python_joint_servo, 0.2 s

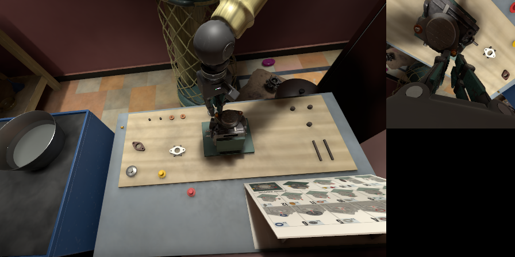R joints 109 -12 -64 113 80 -64 113, 567 -577 182, 0 0 -100, -46 -89 0, 14. Torso joints 743. Camera 785 -843 670, -39 29 -87, 74 67 -10
arm.servo_j([1.897, -0.216, -1.122, 1.972, 1.399, -1.108, 1.978])
arm.gripper.move(0.014)
torso.move(0.743)

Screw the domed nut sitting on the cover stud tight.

arm.servo_j([1.915, -0.192, -1.106, 1.966, 1.383, -1.085, 1.616])
arm.gripper.move(0.025)
